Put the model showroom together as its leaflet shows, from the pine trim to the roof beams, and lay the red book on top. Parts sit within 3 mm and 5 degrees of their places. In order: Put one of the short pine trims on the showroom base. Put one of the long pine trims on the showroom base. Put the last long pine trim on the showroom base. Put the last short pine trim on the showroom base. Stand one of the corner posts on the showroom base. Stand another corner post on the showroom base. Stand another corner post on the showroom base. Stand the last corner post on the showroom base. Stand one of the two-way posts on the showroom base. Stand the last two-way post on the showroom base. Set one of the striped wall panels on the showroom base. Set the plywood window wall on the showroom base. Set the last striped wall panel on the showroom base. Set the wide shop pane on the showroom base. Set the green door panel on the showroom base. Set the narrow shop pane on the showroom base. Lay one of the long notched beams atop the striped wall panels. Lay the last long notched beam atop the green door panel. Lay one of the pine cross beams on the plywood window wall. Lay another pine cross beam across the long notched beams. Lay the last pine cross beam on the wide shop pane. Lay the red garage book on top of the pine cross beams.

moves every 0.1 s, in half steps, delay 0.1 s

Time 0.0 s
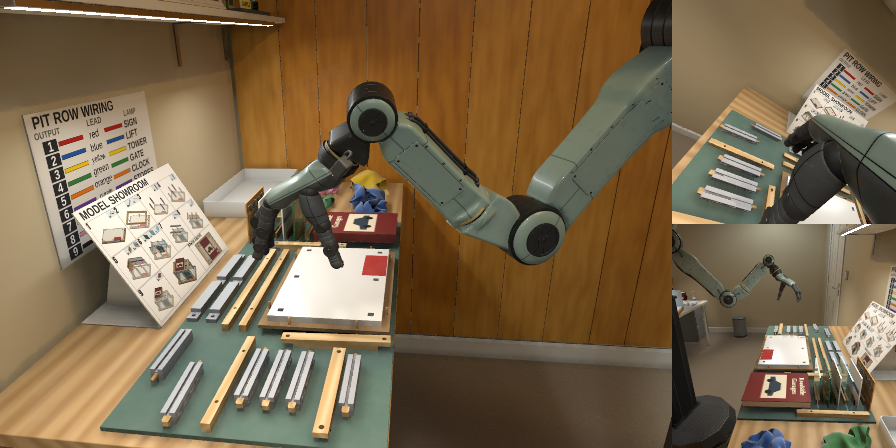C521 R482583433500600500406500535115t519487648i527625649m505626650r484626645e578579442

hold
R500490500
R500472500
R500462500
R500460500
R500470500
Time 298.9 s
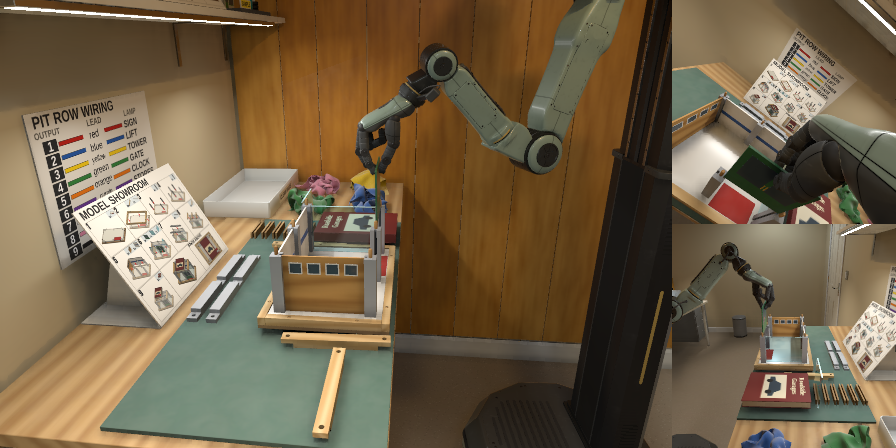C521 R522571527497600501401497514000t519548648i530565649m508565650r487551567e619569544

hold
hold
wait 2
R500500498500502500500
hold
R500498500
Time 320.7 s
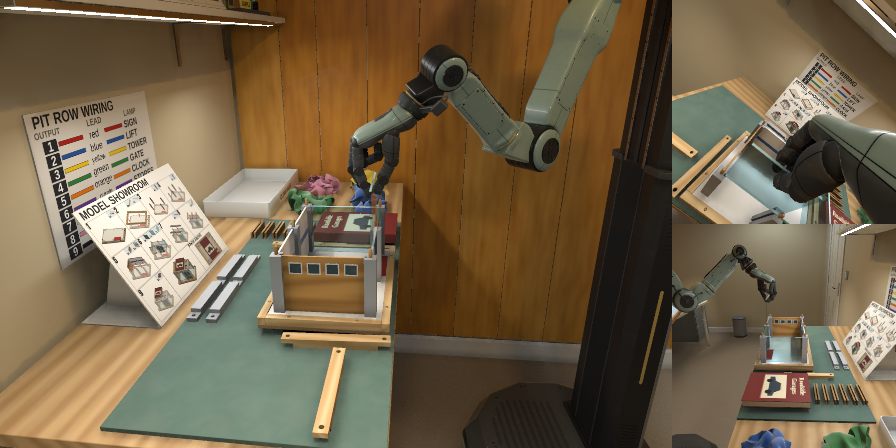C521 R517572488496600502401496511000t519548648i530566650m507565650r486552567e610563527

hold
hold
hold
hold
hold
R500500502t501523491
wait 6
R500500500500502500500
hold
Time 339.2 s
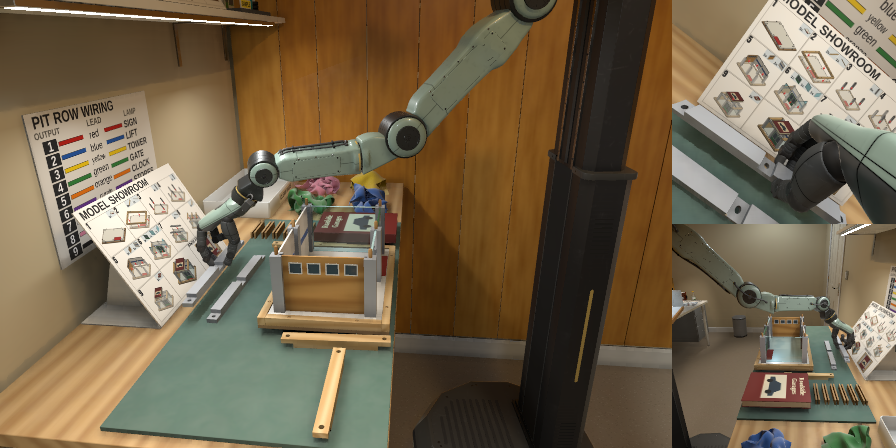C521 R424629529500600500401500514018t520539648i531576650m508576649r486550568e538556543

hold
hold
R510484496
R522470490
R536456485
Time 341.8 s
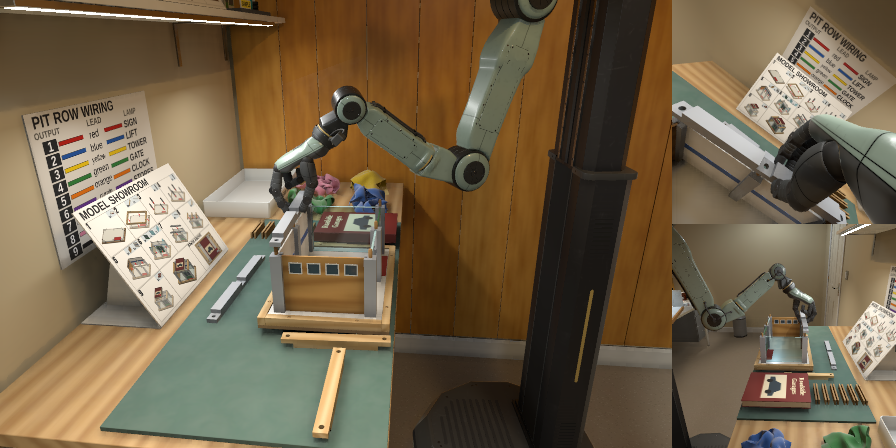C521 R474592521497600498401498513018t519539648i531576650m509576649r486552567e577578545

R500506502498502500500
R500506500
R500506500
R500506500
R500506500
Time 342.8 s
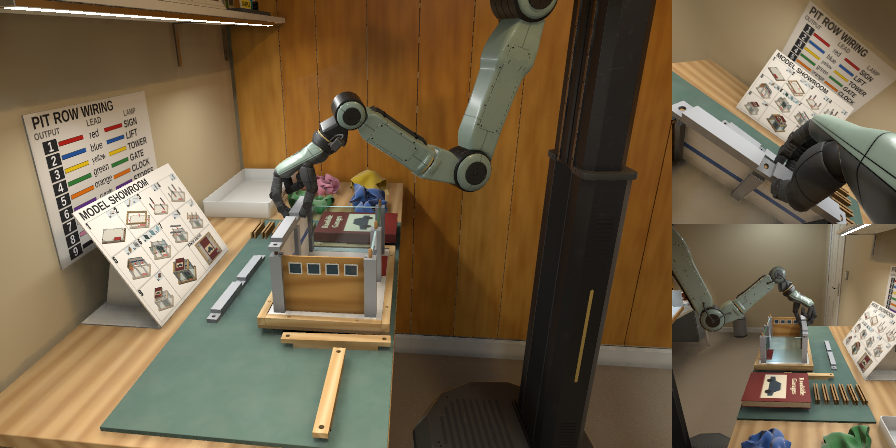C521 R473595522497600497401498514018t519539648i531576650m509576649r486552567e578579546

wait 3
R500504500
R500508500
R500510500
R502508500t502518494i499491497m499490496
R502506500t501506498i500497499m500497499
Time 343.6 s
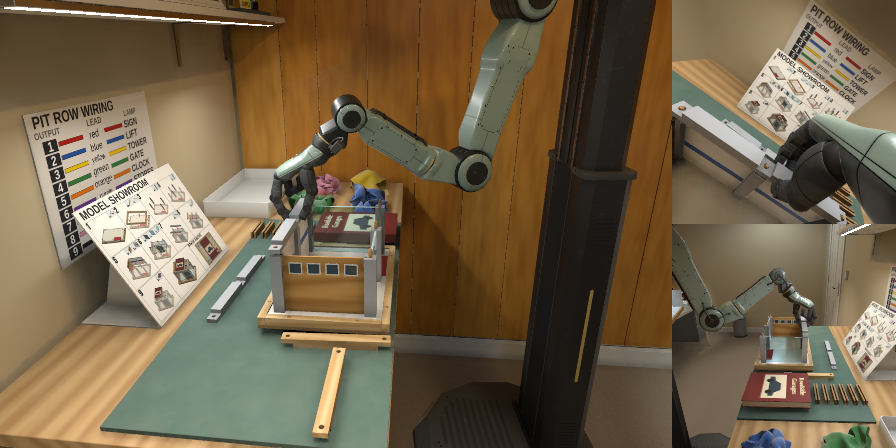C521 R473597522497600497401498514018t519539648i531576650m509576649r486552567e579579546

Rt500499500i500501500m500501500
hold
Ri500501500m500501500
Rt500499500i500501500m500501500
Rt500497500i500503500m500503500
Rt500492500i500507500m500507500r500498504
Ri500506500m500505500r500497507
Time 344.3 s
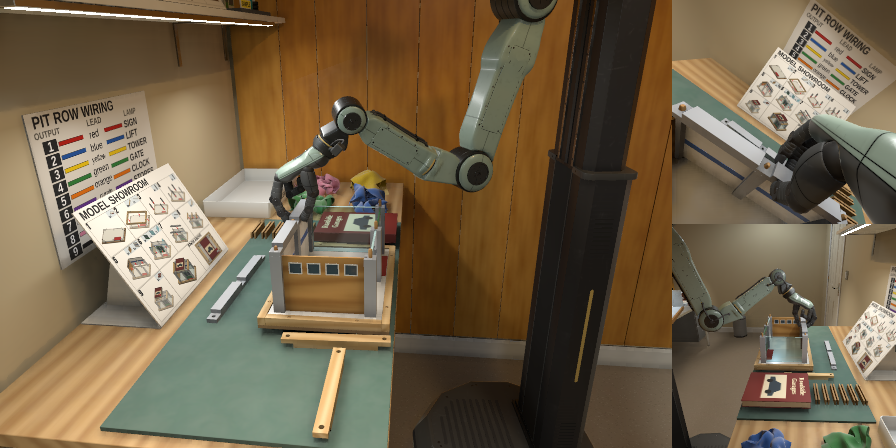C521 R474598521497600497401498514026t519535648i531580650m509580650r486552567e579579546

Ri500503500r500497509
R500498500r500499507
R498488500r500500505
R492474500t500501500i500499500m500499500r500500504
R478460496t500503500r500500502
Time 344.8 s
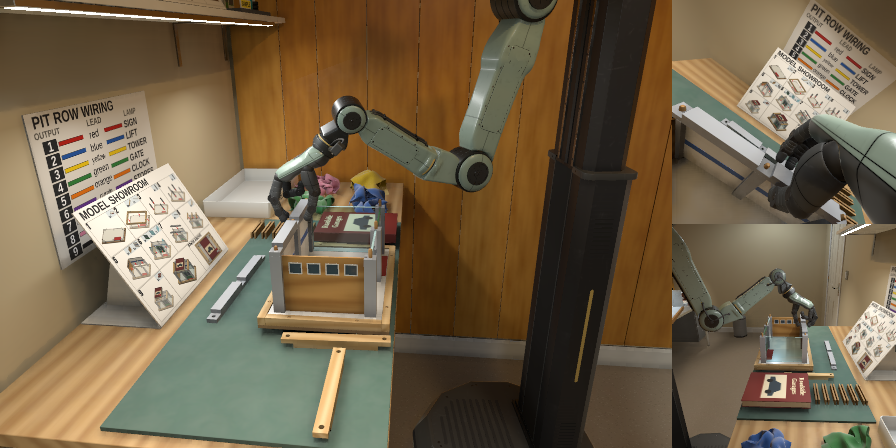C521 R473596521497600497401498514036t519528648i531584650m509584650r487549578e578579545

R462452491502500500500t501507499i499498499m499497499r500500499
R438460487502502498500t500499500i499500500m499500500r500499500
R420476484t500502500i500498500m500498500r500500499
R414498482502502498500t500497501i500501501m500501501r500500501
R416518482t500500501m501500500
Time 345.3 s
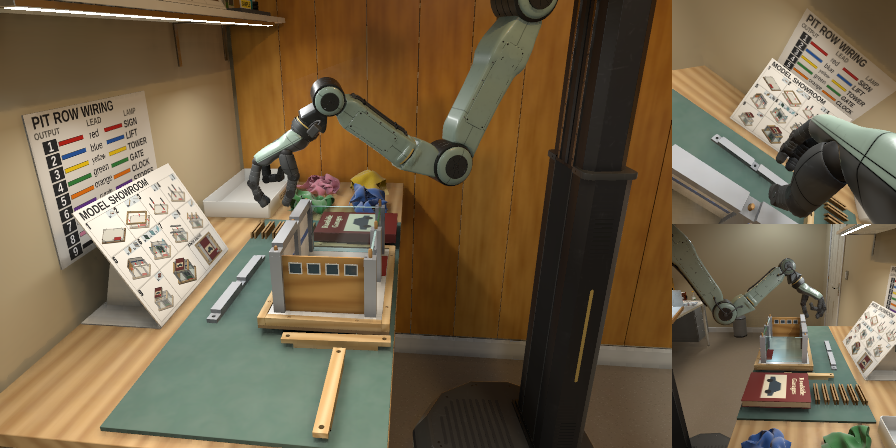C521 R458587518499600498401499515031t520532648i530582650m508582650r487548579e559571540

R430544484500502500500t500498500i500500501m500501500
R446570487i500499500
R458588491500502502500
R464596493
R470600493
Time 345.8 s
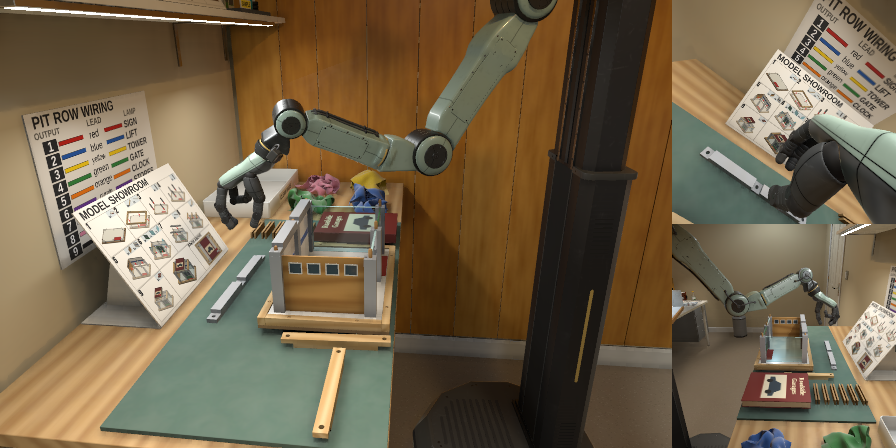C521 R441603515501600499401501517033t519530648i530582650m508583650r487549580e551565538

R474600495
R478590494500502502500
R484580496
R492558498
R498536498
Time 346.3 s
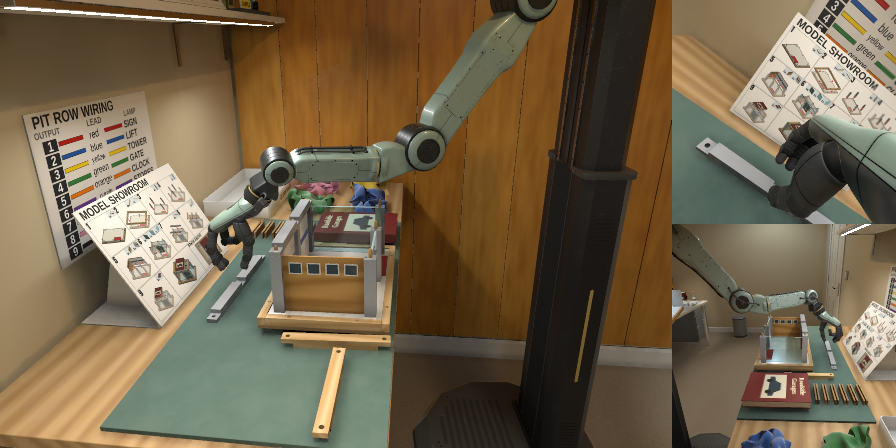C521 R435628513501600500402501518034t519530648i530582650m508583650r487549580e547562537

R500516500
R502506500
hold
hold
R500506500
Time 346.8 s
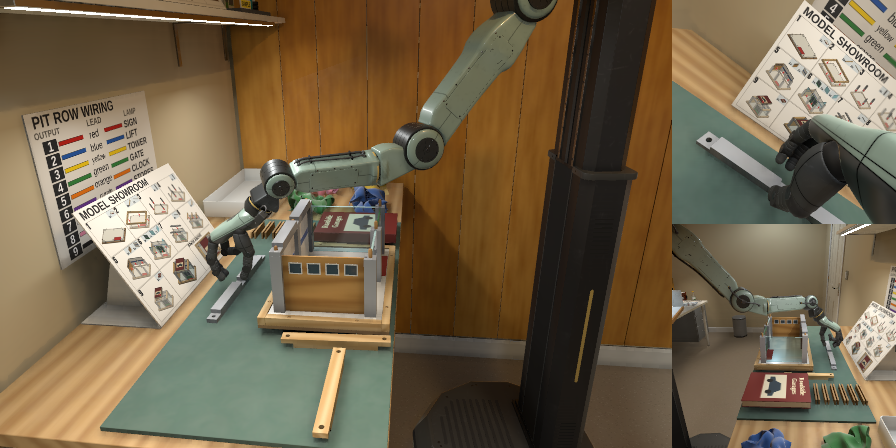C521 R434631513500600499402500518034t519530648i530582650m508583650r487549580e547562537

R500514498
R500518498
R500520500
R500522500
R500522500
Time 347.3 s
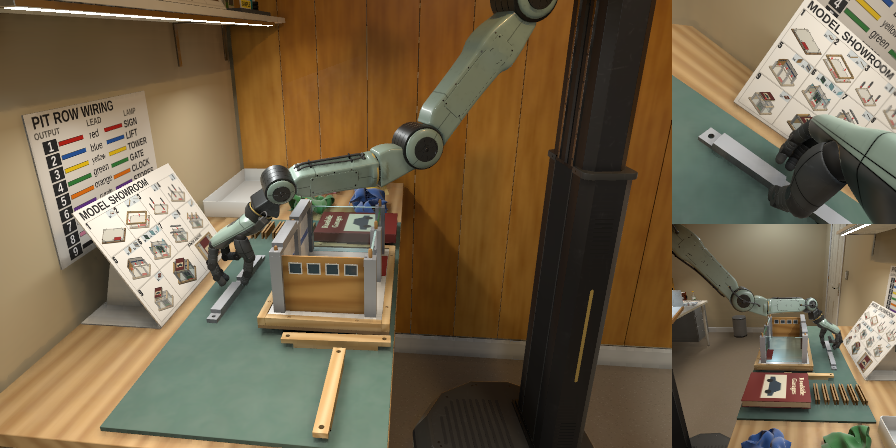C521 R434635513500600500402500518034t519530648i530582650m508583650r487549580e546561536

R500518500
R500512500
R500506500
hold
hold
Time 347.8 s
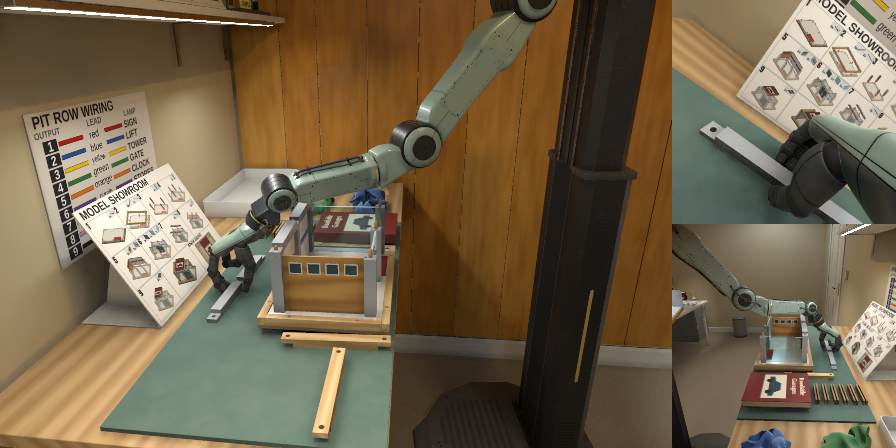C521 R434639513500600499402500518034t519530648i530582650m508583650r487549580e545561536

Rt500501500i500498500m500498500
Rt500504500i500495500m500495500
Ri500495500
Rt500504500i500494500m500495500
Rt500503500i500495500m500495500
Rt500503500i500494500m500495500
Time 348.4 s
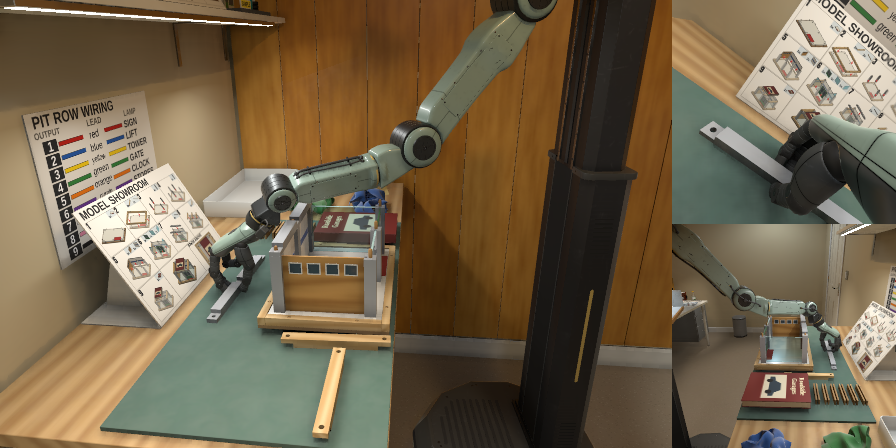C521 R434639513500600499402500518022t520534648i531575650m508576650r487549580e545561536

Rt500499500i500500499m500495500
R500492500t500505499i500497499m500498499
R500482500t501517496i499492498m500494497r500500497
R500468500t503527492i498487496m499490495r500500496
R502462500t503527490i498486495m499488494
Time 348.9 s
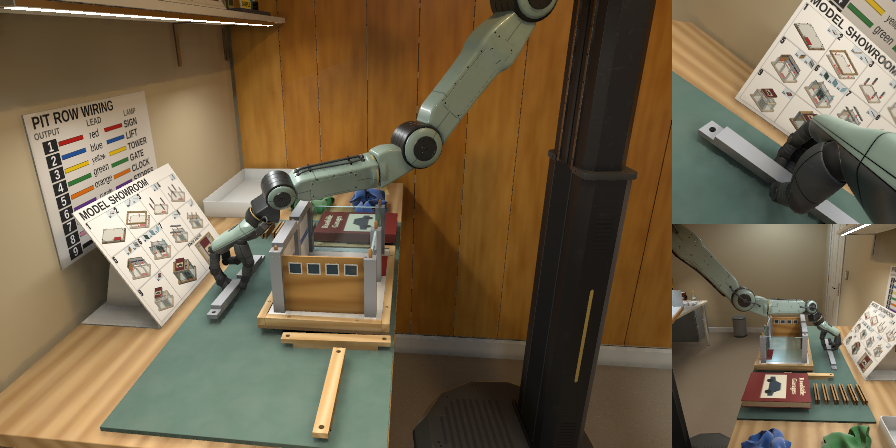C521 R434635513500600499402500518019t519536648i531573650m508574650r487549577e546562536

R500464500t503528490i498484494m499486494r500500497
R500472500r500500497
R500484500i497485495r500500497
Rr500501497
Rr500501497
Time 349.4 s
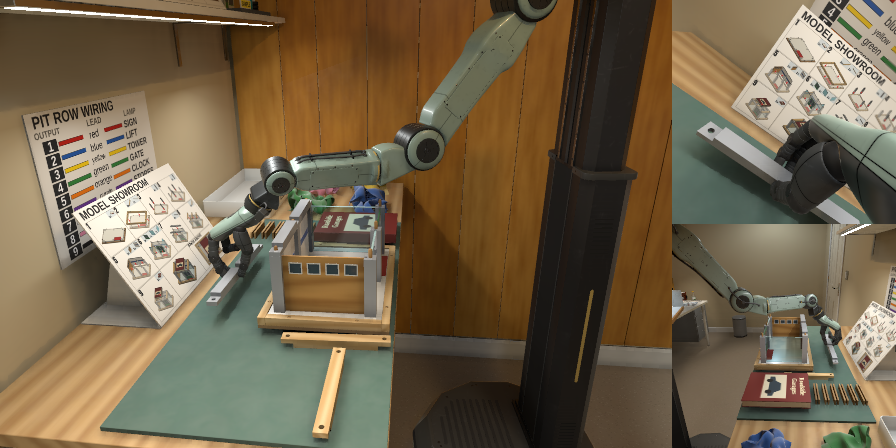C521 R435629513500600499402500518018t519536648i531573650m508573650r487549572e547562537

hold
Rr500501497
hold
hold
R508480500r500501499
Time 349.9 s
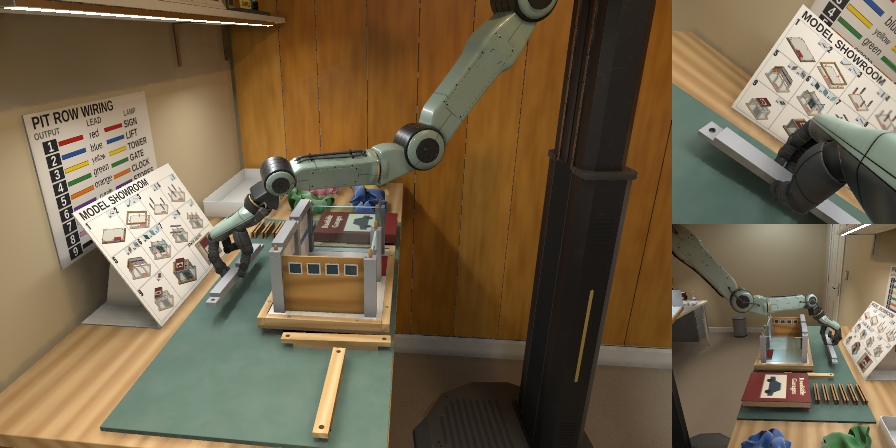C521 R435629513500600499402500518018t519536648i530573650m508573650r487550568e547562537

R518460498
R532438495
R542422493502500500500
R548412493
R552408493
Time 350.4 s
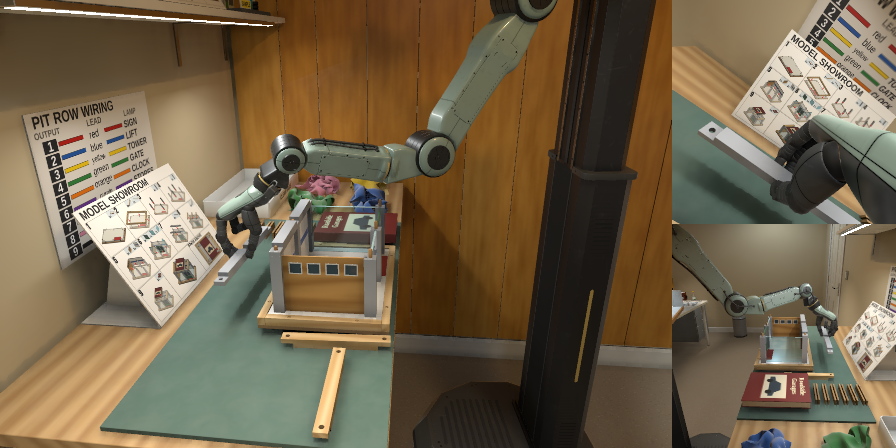C521 R443611512499600500402499518018t519536648i530573650m508573650r486551568e556568537

R556408491
R558410491
R568424490502498498500
R578438488
R590460486
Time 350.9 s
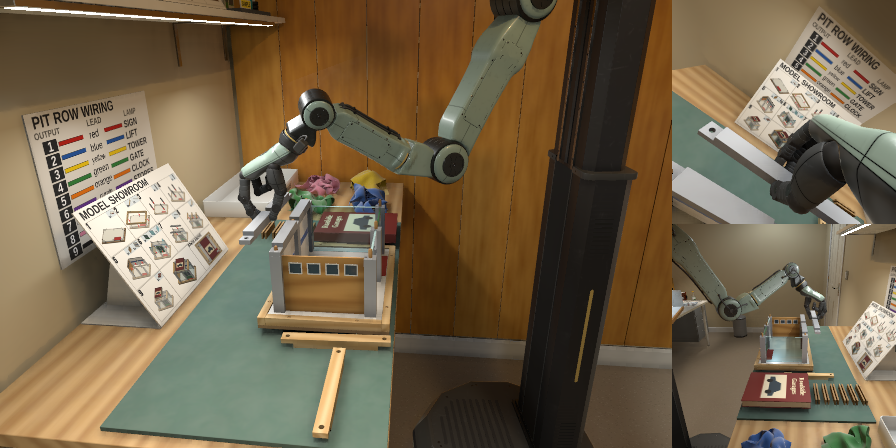C521 R461589509498600500402498517018t519536648i530573650m508573650r486551568e564572537

R598478484
R606494484
R608500484502498498500
R610500484
R610500484
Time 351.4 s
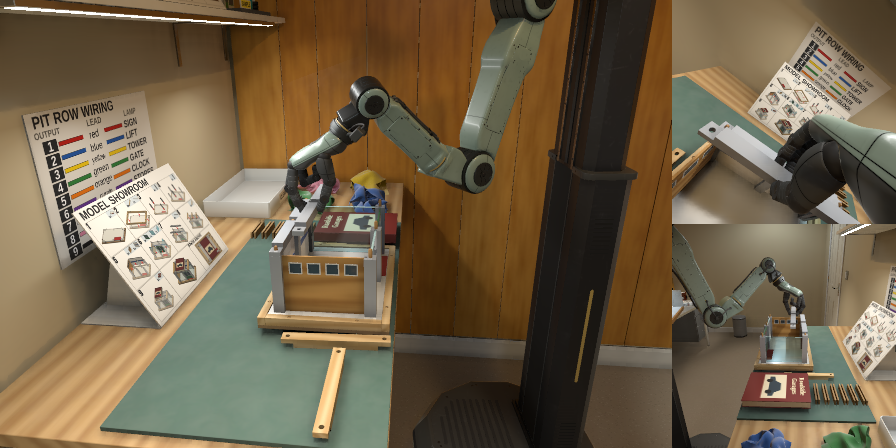C521 R490586505497600501401497516018t519536648i530573650m508573650r486551568e582579540

R608502484500500498500
R604506484
R590514486502500498500
R572522488
R546524493
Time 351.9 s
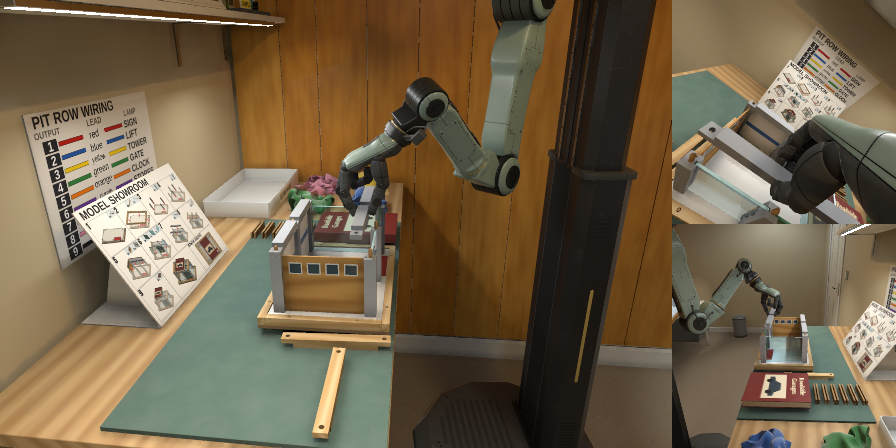C521 R516589501497600502401497516018t519536648i530573650m508573650r486551568e599583547

R522522498
R506514500
Rt504528491i498484495
R500500500
hold
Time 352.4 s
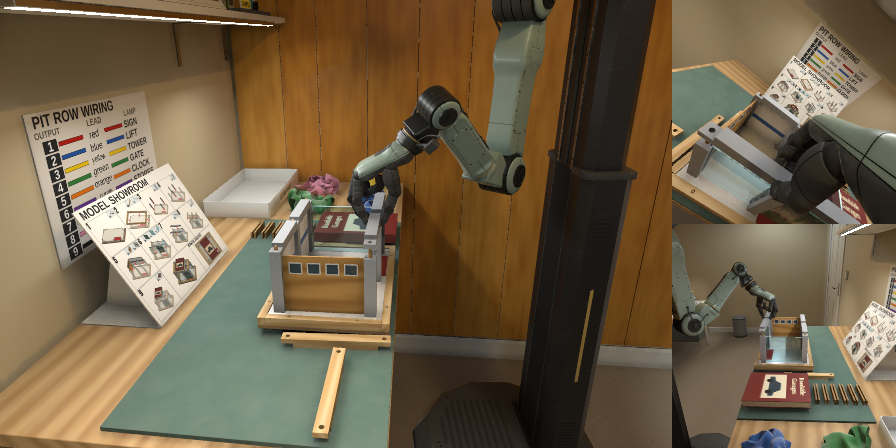C521 R518592501498600502401498516018t519536648i531572650m508573650r486551568e602583549

hold
R500502500500498500500
R500504500500498502500
R500506502
R500506502
R500506500
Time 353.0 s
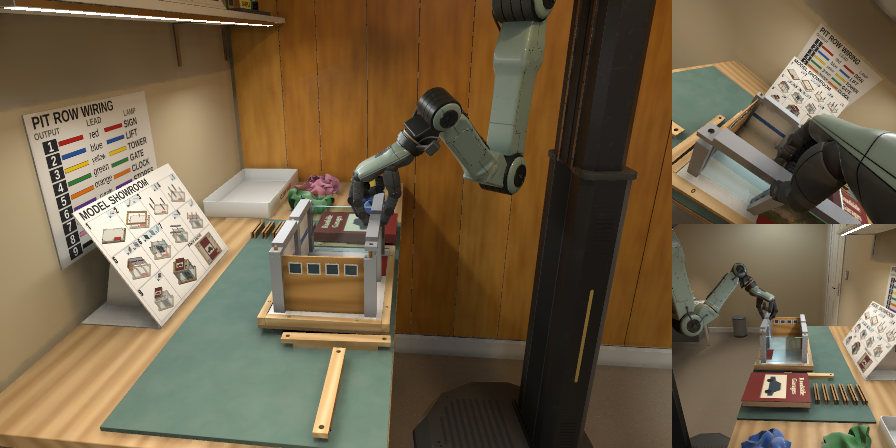C521 R518593501497600502401497515018t519536649i531572651m508573650r486551568e603583550

R500506500
R500506500
R500506500
R500506500
R500504500
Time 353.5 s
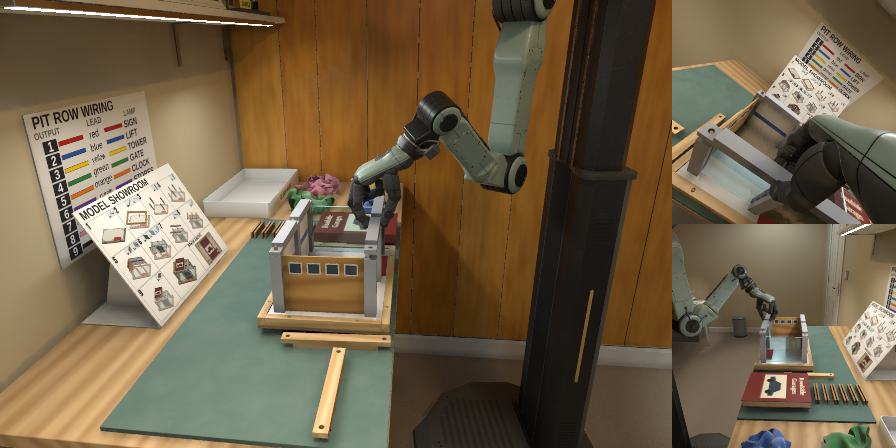C521 R518595501497600502401497515018t519536649i531572651m508573650r486551568e603583551

hold
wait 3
Rt505528490i497484494m499488495
hold
hold
R500504500
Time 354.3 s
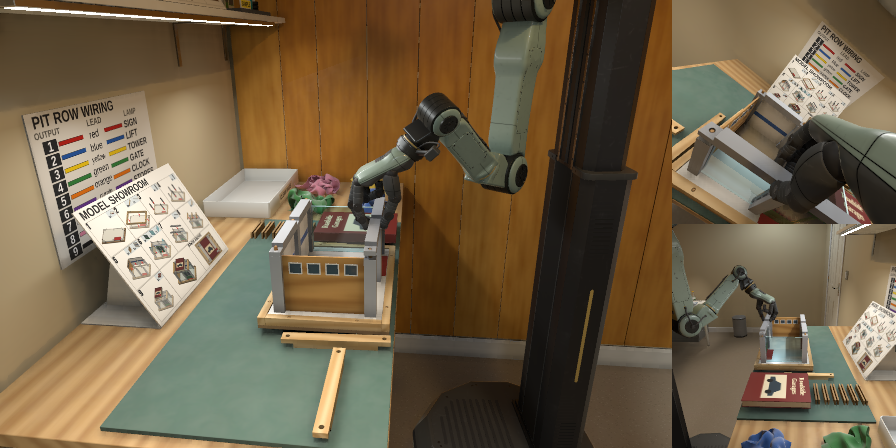C521 R518595501497600502401497515018t520536649i530572651m508573650r486551568e603583551

R500508500
R500510502
R500510502498500500500t503521493i499488495m499491496
Rt501507499i500496499m500497499
Rt500499500i499500500m500501500
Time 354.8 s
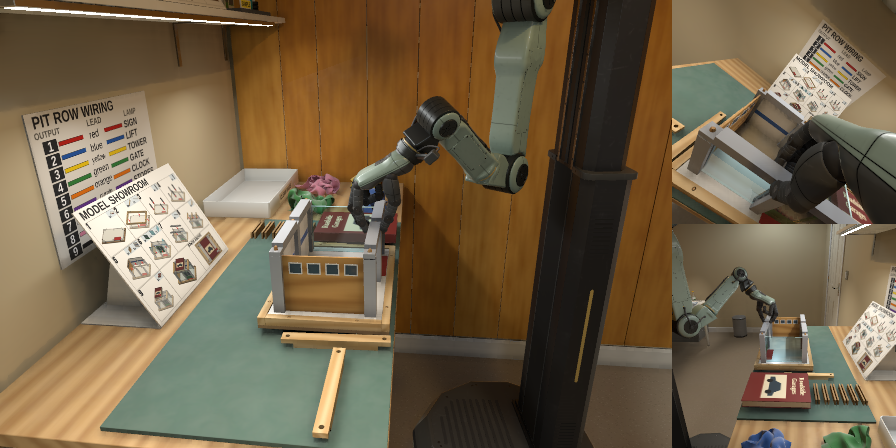C521 R518597501497600501401497515018t520535649i531573650m508573650r486551568e605583552

Ri499501500
Rm500501500
Rt500500499i500501500m500501500
Rt500498500i500503500m500503500
Rt500494500i500509500m500507500r500499503
Rt500493500i500510499m500508499r500498507
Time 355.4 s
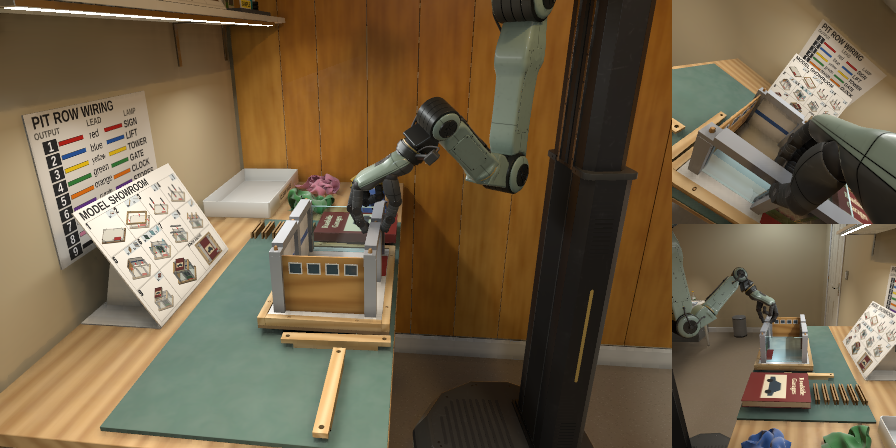C521 R518597501497600501401497515025t519532649i530576651m508577650r486551568e605583552

Rt500496500i501506500m500506500r500497508
Rt500499500i501502500r500499507
Rt500502500r500499505
R500498500r500500503
R500490498t500501500r500500502
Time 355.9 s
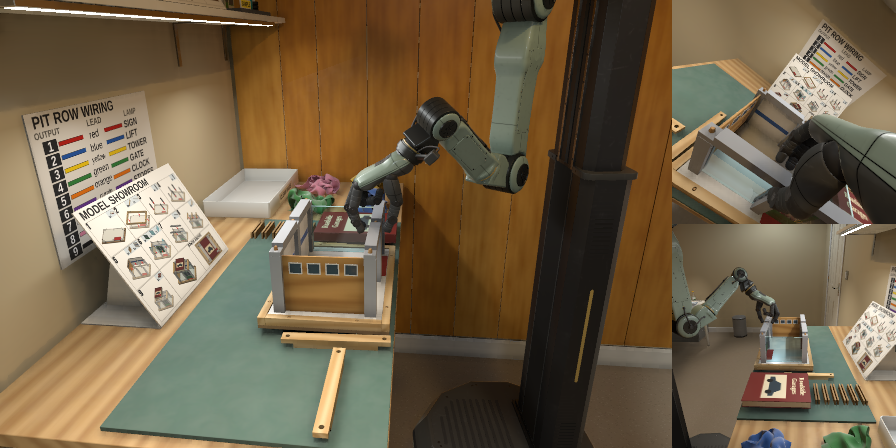C521 R518597501497600501401497515037t519528649i531584650m508584650r487548578e605583552

R498478496500496500500
R494468490502490498500
R488464484504484496500t500501500i500497500m500498500
R481464474504476494500t500505500i500494500m500494500
R479468466504468492500
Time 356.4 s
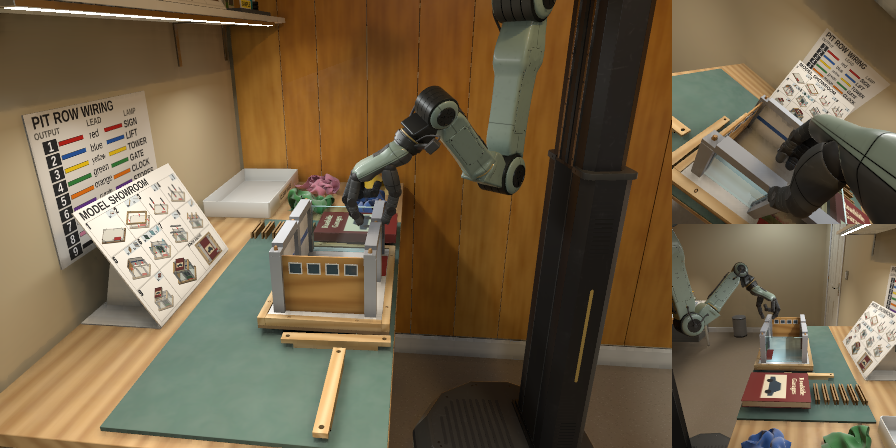C521 R517590498499600502400499506035t520529649i531583650m508583650r487548580e598583546

R477476464506466492500t500504500
R475486465506466494500t500503499i500497499m500498499r500500499
R475494465506466494500t500501500i500500499m500500499r500500501
R477498466504466492500r500500501
R477500464504466492500m500501501
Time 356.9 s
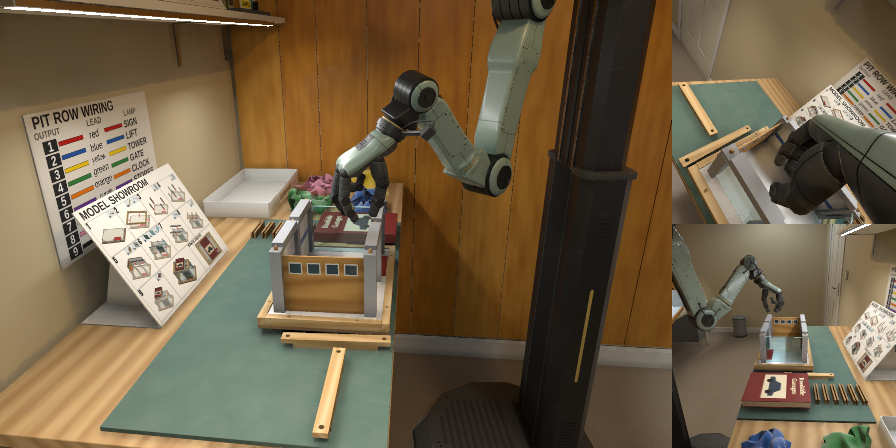C521 R510585489504600509404507473024t520534648i531577649m508578649r487548580e586580538

R477500464504466494500i500500501
R477500464504466494500r500500499
R477500465504466492500
R477498464506466492500
R477498466506466494500
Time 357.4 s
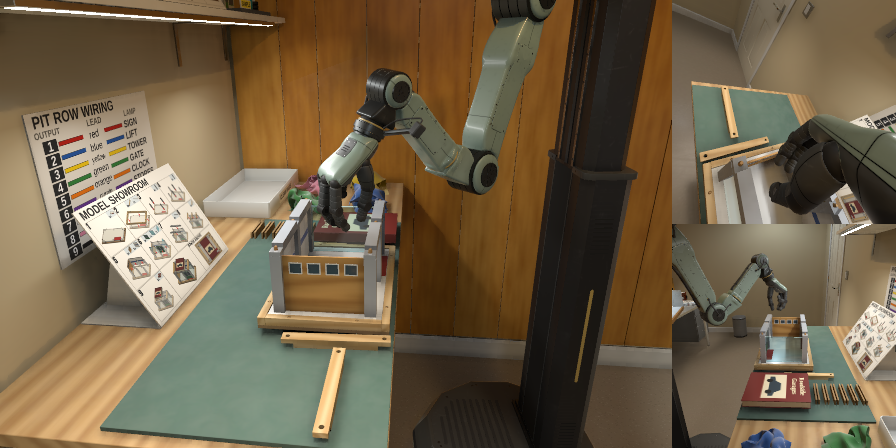C521 R504586479508598516419516444025t520534649i531578650m508579650r487548580e575575531

R475500465504466494500
R477500465504466492500
R477500464504466492500
R477500464504466494500
R477500464504466494500
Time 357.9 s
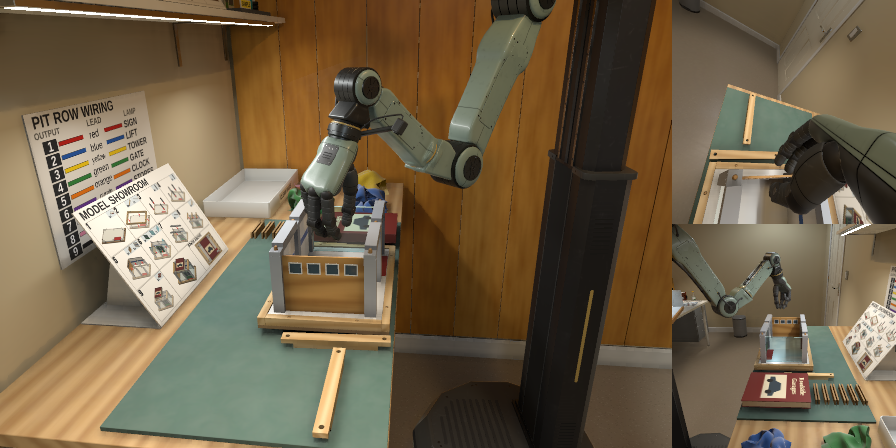C521 R498586469508597524443525422025t520534649i531578650m508578650r487548579e564568523

R479502464504466494500
R481512466504468494500
R481526468504470494500
R483552474502474494500
R486576478502480496500
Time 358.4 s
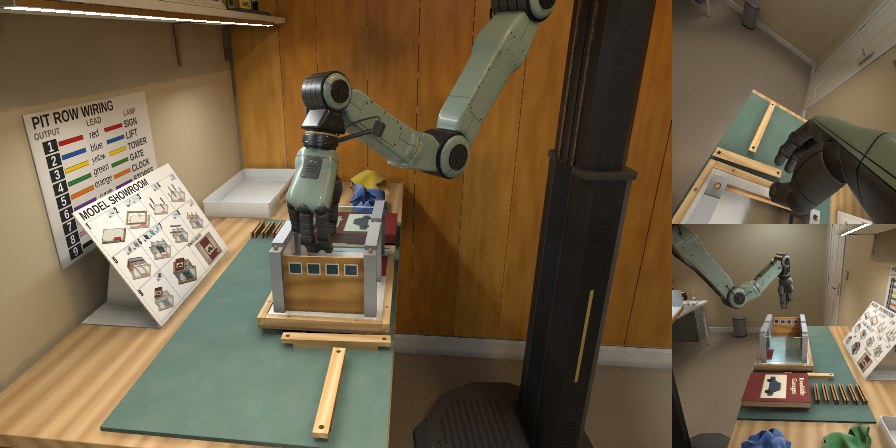C521 R492590460506595531471532410025t520534649i531578650m508578650r487548579e555561517

R488592482502484498500
R492596484500486498500
R494600488500488498500
R494600490500488500500
R494592490498490500500
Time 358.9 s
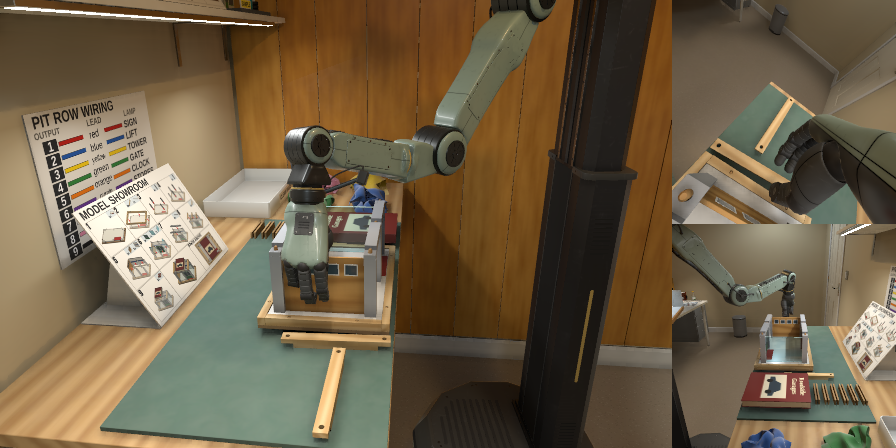C521 R489616456505594535486535407025t520534649i531578650m508578650r487548579e554559515

R494580492498492500500
R496556496
R500534500
R500516500
hold
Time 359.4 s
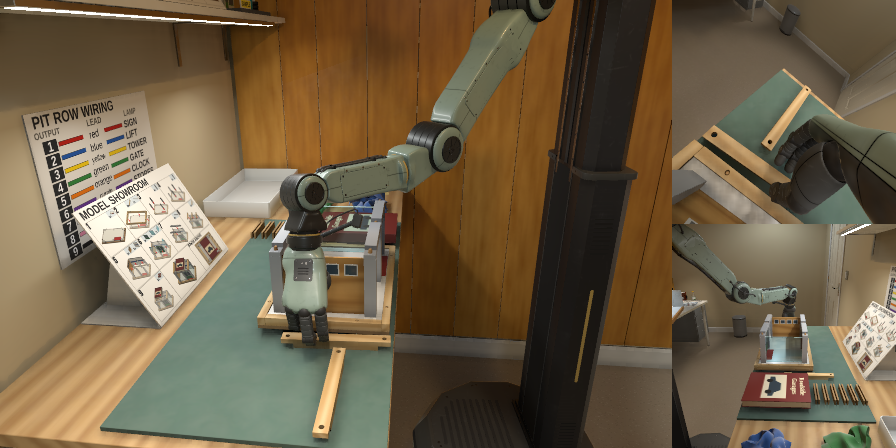C521 R488632454504594535491535407025t520534649i531578650m508578650r487548579e552558514

hold
hold
R502508500
R502516500
R502520500
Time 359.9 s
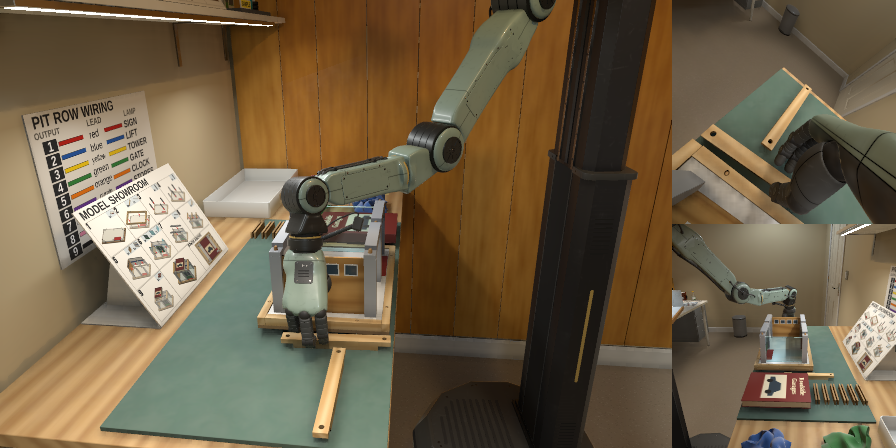C521 R488633454504594535491535407025t520534649i531578650m508578650r487548579e553558514

R500518500
R500514500
R500510498
R500506492
R500502488
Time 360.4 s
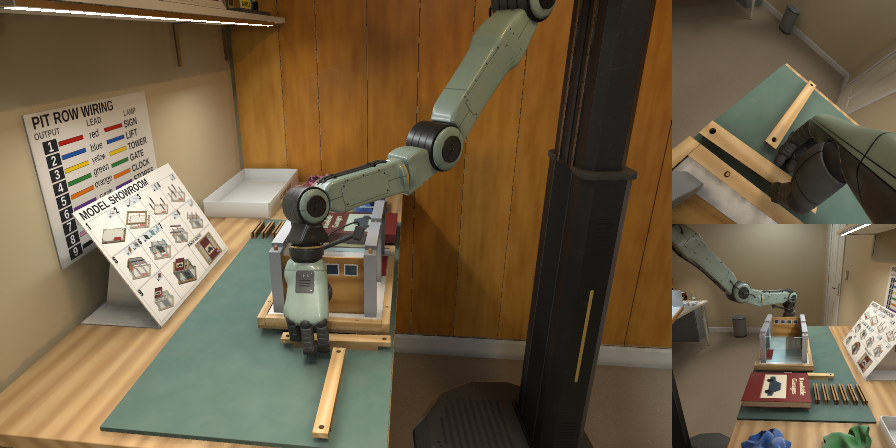C521 R489637454504594535491535407026t519533649i531577650m508578650r487548579e552557513

R498502484i500501500
R498502482t500502500
R498502482
R500500484t500503500
R500502490i500501500
